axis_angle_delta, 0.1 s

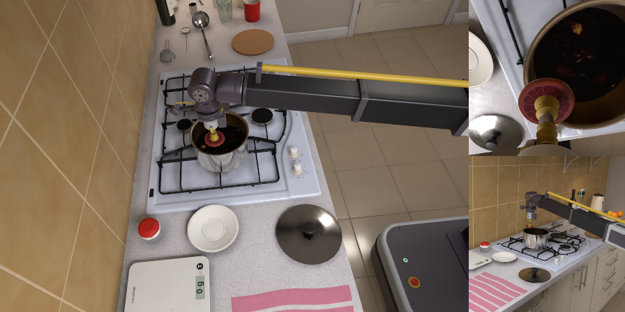R 956 -176 1087, 0 0 -100, 0 -100 0, 0. Camera 880 458 1810, 3 -61 -79, -99 7 -9

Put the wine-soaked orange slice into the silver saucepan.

position: -0.7 -4.5 -0.1; rotation: -0.96 0.26 -0.02 0.2
